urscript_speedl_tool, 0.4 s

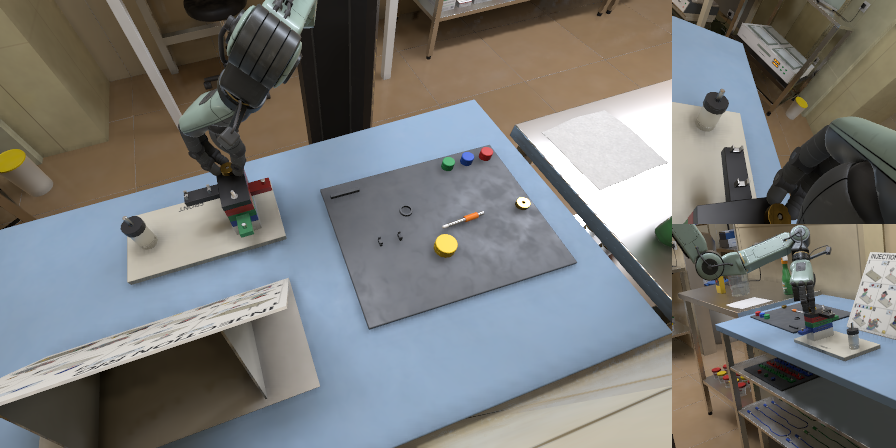R -214 466 418, 0 100 0, -93 0 38, 18, tips 18 37 149, 31 75 150, 7 73 150, -14 52 67. Base. Camera 600, -4 85 53, 100 4 0

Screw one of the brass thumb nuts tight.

speedl(in_tool([0.001, 0.000, 0.001, 0.00, 0.00, -0.70]), a=5)
rq_move(196)
set_thumb([0.000, -0.017, 0.000])
set_index([0.001, 0.014, 0.001])
set_middle([0.001, 0.016, 0.001])
set_ring([0.000, -0.003, 0.006])
set_base([0.000, 0.000, 0.000])
